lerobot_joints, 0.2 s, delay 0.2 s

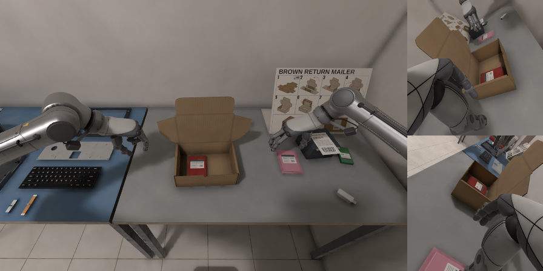R joints 33 61 -29 101 100 -77 -56, 579 -317 117, 0 2 -100, 3 100 2, 93, tips 10 -3 134, 26 106 135, 6 106 136, -11 43 71. L joints 31 70 -35 130 84 -55 -12, 519 222 173, 3 -8 -100, -37 93 -9, 19, tips 14 -26 134, 17 -76 136, 7 -47 80, -11 -44 71. Torso joints 761. Base. Head 0 47. Camera 135 0 659, 68 0 -73, 0 -100 0
{"right_j1.pos": 33.3, "right_j2.pos": 60.6, "right_j3.pos": -28.8, "right_j4.pos": 101.4, "right_j5.pos": 100.1, "right_j6.pos": -76.6, "right_j7.pos": -55.6, "right_grip.pos": 90, "right_thumb_x.pos": 9.7, "right_thumb_y.pos": -3.5, "right_thumb_z.pos": 133.9, "right_index_x.pos": 25.8, "right_index_y.pos": 106.0, "right_index_z.pos": 135.5, "right_middle_x.pos": 6.3, "right_middle_y.pos": 106.0, "right_middle_z.pos": 135.6, "right_ring_x.pos": -10.7, "right_ring_y.pos": 43.4, "right_ring_z.pos": 71.3, "left_j1.pos": 31.2, "left_j2.pos": 69.6, "left_j3.pos": -35.1, "left_j4.pos": 129.7, "left_j5.pos": 83.7, "left_j6.pos": -55.2, "left_j7.pos": -12.0, "left_grip.pos": 19, "left_thumb_x.pos": 14.5, "left_thumb_y.pos": -25.8, "left_thumb_z.pos": 134.2, "left_index_x.pos": 16.6, "left_index_y.pos": -75.9, "left_index_z.pos": 135.5, "left_middle_x.pos": 6.7, "left_middle_y.pos": -47.0, "left_middle_z.pos": 80.2, "left_ring_x.pos": -10.8, "left_ring_y.pos": -43.5, "left_ring_z.pos": 70.9, "t1.pos": 760.9, "forward.pos": 0.0, "left.pos": 0.0, "turn_left.pos": 0.0, "pan.pos": 0.0, "tilt.pos": 46.9}

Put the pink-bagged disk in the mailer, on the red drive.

{"right_j1.pos": 30.8, "right_j2.pos": 60.1, "right_j3.pos": -28.6, "right_j4.pos": 94.2, "right_j5.pos": 100.0, "right_j6.pos": -76.8, "right_j7.pos": -63.9, "right_grip.pos": 90, "right_thumb_x.pos": 9.3, "right_thumb_y.pos": -3.3, "right_thumb_z.pos": 133.9, "right_index_x.pos": 25.7, "right_index_y.pos": 106.0, "right_index_z.pos": 135.5, "right_middle_x.pos": 6.3, "right_middle_y.pos": 105.9, "right_middle_z.pos": 135.7, "right_ring_x.pos": -11.3, "right_ring_y.pos": 43.0, "right_ring_z.pos": 71.4, "left_j1.pos": 31.2, "left_j2.pos": 69.6, "left_j3.pos": -35.1, "left_j4.pos": 129.6, "left_j5.pos": 83.7, "left_j6.pos": -55.3, "left_j7.pos": -12.0, "left_grip.pos": 19, "left_thumb_x.pos": 14.4, "left_thumb_y.pos": -26.4, "left_thumb_z.pos": 134.2, "left_index_x.pos": 16.0, "left_index_y.pos": -75.9, "left_index_z.pos": 135.4, "left_middle_x.pos": 6.6, "left_middle_y.pos": -47.4, "left_middle_z.pos": 80.1, "left_ring_x.pos": -10.8, "left_ring_y.pos": -43.5, "left_ring_z.pos": 71.0, "t1.pos": 760.9, "forward.pos": 0.0, "left.pos": -0.1, "turn_left.pos": 0.0, "pan.pos": -0.1, "tilt.pos": 46.9}
